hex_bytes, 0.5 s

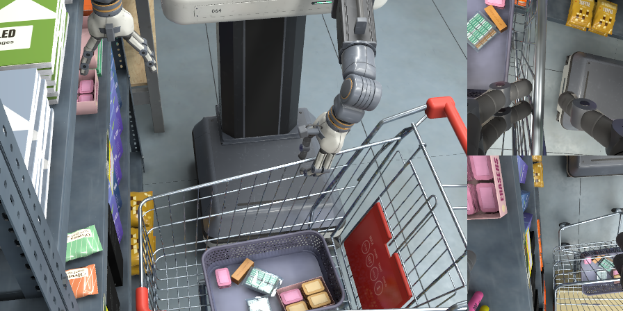R -260 884 1084, 0 100 0, 99 0 12, 126, tips 0 -75 146, 12 74 147, -12 74 147. L 155 1081 976, -37 92 7, -24 -17 96, 24, tips 0 21 145, 12 -20 146, -12 -21 146. Camera 1913, -1 73 68, 100 1 0

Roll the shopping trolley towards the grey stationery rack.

8008008008008008000008008008008008008008008008007E9896814800800800E2E80080080080080080080080D7FE
